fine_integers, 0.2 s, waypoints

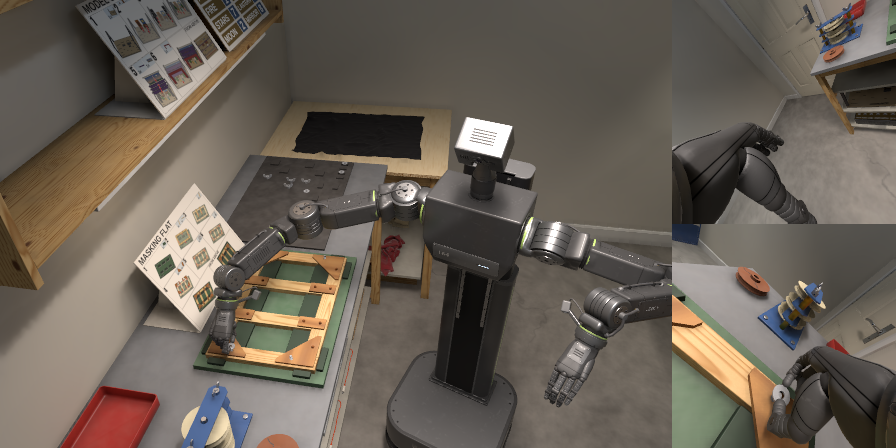R 605 -496 58, 0 0 -100, 94 33 0, 10, tips 14 23 91, 15 53 92, 5 38 54, -9 35 49, -18 35 44. L 421 330 226, 0 0 -100, -96 26 0, 81, tips 13 10 103, 18 -89 104, 3 -90 105, -11 -90 102, -24 -88 86. Base. Camera 1301 313 1243, -68 -43 -60, -51 86 -3
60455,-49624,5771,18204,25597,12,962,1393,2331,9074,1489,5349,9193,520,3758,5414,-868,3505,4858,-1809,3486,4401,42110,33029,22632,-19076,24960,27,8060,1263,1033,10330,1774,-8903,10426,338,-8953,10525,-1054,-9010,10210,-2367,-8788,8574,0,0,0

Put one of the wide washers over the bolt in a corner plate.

60435,-49608,4982,18199,25601,12,0,1423,2715,8865,1565,4891,8998,522,3760,5406,-889,3526,4843,-1764,3484,4390,42100,33027,22635,-19075,24957,25,8060,1263,1033,10330,1774,-8903,10426,338,-8953,10525,-1054,-9010,10210,-2367,-8788,8574,2,11,3
